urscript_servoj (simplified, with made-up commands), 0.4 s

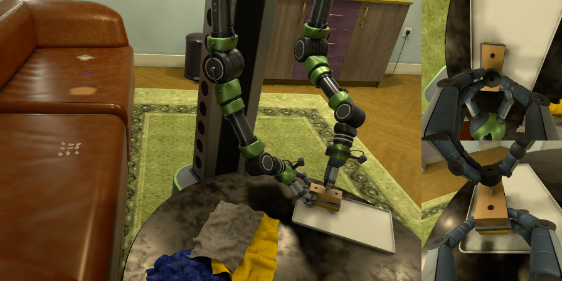R joints -24 1 38 95 -57 -27, 384 61 513, 62 60 -50, 70 -71 0, 50, tips 0 -33 145, 12 31 146, -12 36 147. L joints -15 -10 88 29 -47 132, 419 90 579, 0 0 -100, 66 -75 0, 25, tips 0 23 144, 12 -19 146, -12 -18 146. Torso joints 540. Base. Camera 1006 -758 1284, -72 44 -53, 47 88 9
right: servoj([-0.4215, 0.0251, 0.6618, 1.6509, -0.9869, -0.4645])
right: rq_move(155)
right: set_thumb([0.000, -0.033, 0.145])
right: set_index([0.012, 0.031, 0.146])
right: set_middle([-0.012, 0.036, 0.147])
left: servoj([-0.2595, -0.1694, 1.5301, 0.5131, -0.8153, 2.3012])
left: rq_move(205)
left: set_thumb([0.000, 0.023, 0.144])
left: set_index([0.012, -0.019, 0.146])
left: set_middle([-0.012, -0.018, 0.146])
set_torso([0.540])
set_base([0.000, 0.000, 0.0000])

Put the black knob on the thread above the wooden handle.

right: servoj([-0.4209, 0.0272, 0.6575, 1.6533, -0.9885, -0.4645])
right: rq_move(186)
right: set_thumb([0.000, -0.021, 0.143])
right: set_index([0.012, 0.024, 0.144])
right: set_middle([-0.012, 0.023, 0.145])
left: servoj([-0.2687, -0.1620, 1.4937, 0.5111, -0.7877, 2.2965])
left: rq_move(234)
left: set_thumb([0.000, 0.012, 0.141])
left: set_index([0.012, -0.010, 0.143])
left: set_middle([-0.012, -0.008, 0.143])
